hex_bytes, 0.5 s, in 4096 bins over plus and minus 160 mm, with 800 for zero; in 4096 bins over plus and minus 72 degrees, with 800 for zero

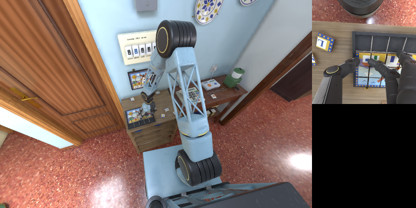R -63 854 557, 0 100 0, -95 0 -32, 21, tips 0 -23 176, 30 98 174, 0 21 178, -30 98 175. Camera 894, 0 78 62, 100 0 0

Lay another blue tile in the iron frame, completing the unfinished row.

8137CD75580080181CD1480079D8128008E77618008648188008C6771
